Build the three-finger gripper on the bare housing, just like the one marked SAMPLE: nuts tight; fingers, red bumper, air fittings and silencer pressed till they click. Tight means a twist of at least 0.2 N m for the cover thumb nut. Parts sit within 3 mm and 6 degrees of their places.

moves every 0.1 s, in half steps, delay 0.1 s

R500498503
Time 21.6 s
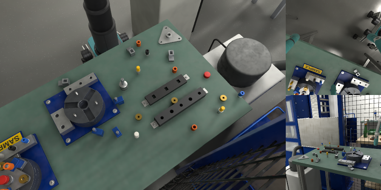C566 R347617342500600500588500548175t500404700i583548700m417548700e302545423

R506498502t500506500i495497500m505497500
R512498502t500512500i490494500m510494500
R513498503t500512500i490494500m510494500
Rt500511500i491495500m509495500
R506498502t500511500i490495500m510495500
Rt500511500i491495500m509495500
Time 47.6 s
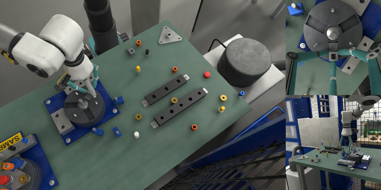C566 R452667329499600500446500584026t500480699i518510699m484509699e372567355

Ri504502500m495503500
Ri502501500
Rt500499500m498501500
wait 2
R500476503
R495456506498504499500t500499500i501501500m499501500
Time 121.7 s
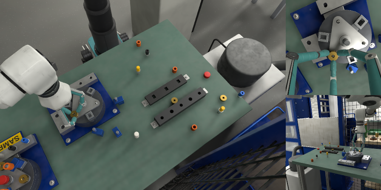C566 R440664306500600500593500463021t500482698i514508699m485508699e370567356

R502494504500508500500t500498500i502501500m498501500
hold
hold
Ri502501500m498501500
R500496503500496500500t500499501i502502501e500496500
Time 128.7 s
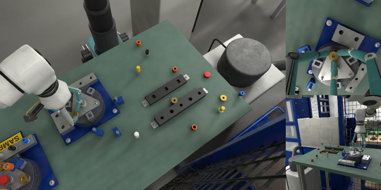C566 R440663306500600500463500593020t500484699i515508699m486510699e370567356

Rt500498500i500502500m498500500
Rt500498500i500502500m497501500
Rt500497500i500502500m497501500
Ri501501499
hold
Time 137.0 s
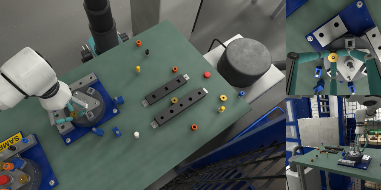C566 R440665306500600500549500587018t500484698i513507698m486509698e370567356

R503494503500546500500
R503494503500548500500t501523491i468487485m529478484
R500494503500536500500t500508497i488497496m509490496
Rt500499500i500501500m499499500
Rt500499500i500502500m497499500
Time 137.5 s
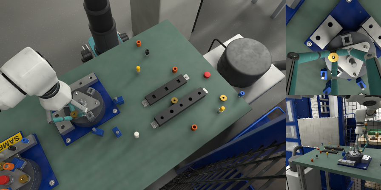C566 R440665306500600500569500572019t500484698i515506699m488511698e370567356

Rt500499500i500503500m497499500
Rt500498500i500502500m497499500
Rt500495500i504504500m495501500
Rt500495500
Rt500496501
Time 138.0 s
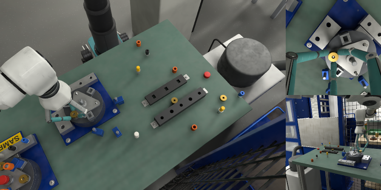C566 R440665306500600500572500570027t500480698i517509699m483511699e370567356

Ri502501501m498501501
hold
Ri501501500
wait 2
R502484504
R502470504
R503452503
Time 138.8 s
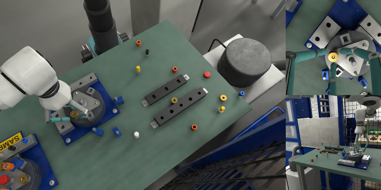C566 R440664306500600500572500570036t500476699i522512699m479513700e370567356

R500446503
R500446503
R500454503
R502468504
hold
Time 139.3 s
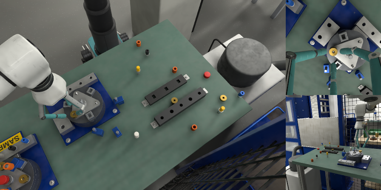C566 R440655306500600500572500570036t500476699i522512699m479513700e369563356

hold
R500496503
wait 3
B500500501
B502499507
B507498520
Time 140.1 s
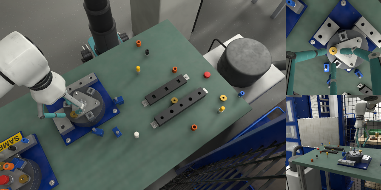C566 R440654306500600500572500570036t500476699i522512699m479513700e369562356

B512497535
B516497549
B519496560
B522495568
B524495574
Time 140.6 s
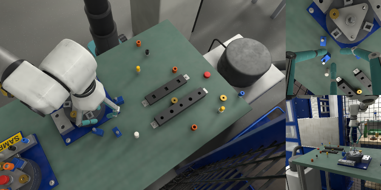C566 R470654301500600500560500580036t500476699i522512699m479513700e388562341

B525495577
B525495576
B523495571
B521495564
B518496554
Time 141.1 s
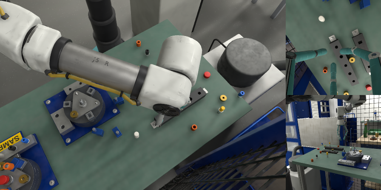C566 R520654304499600500536500593036t500476699i522512699m479513700e430562321

B514497542
B509498528
B504499513
hold
hold
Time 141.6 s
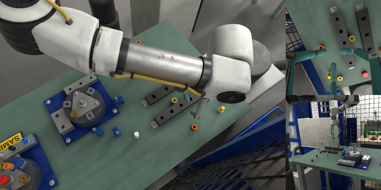C566 R540654309499600500526500597036t500476699i522512699m479513700e453562315

hold
hold
hold
hold
R505480507t500498500i501501500m499500500
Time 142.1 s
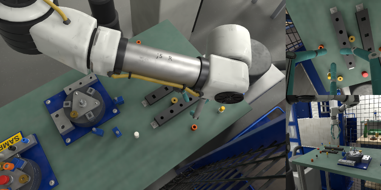C566 R539654309500600500526500597036t500476699i522512699m479513700e452562315

R511464509500494500500
R521464513500470500500t500499500
R525478516500442500500
R531494519500420500500
R534504519500410500500
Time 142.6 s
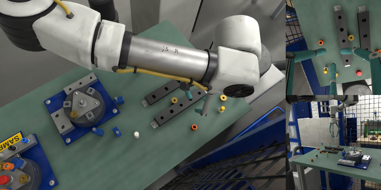C566 R542650311500600500508500600039t500474699i522513699m478513700e454561316

R536510520500406500500
R537514521498406499500
R540518524498406499500
R540522524498406499500
R543522524500406500500
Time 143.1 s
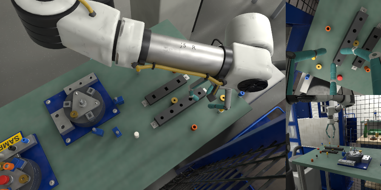C566 R550652314500600500447500585039t500474699i522513699m478513700e461563319

R543524524501406498500
R543522524501406498500
R542522525501406498500
R540522524498406499500
R543522524498406499500
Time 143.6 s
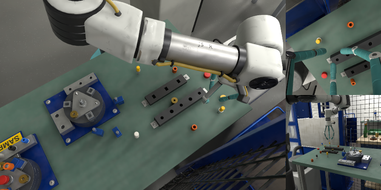C566 R558657319500600501407499536039t500474699i522513699m478513700e470566323

R543522524498406499500
R543522524500406500500
R543524524500406500500
R543528524500412500500
R548540527500436497500
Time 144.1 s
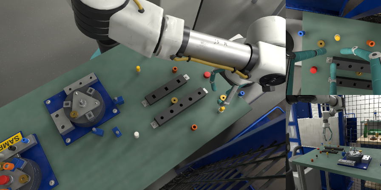C566 R567663323499600500404499472039t500474699i522513699m478513700e479570329

R552552529
R542560525
R530558518498496499500
R513538509
R503520505
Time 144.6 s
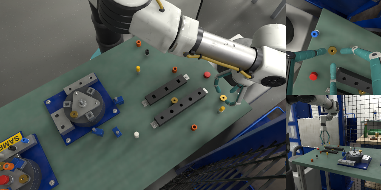C566 R576673327500600501412500452039t500474699i522513699m478513700e489576337

hold
hold
hold
R499512504
R499526504
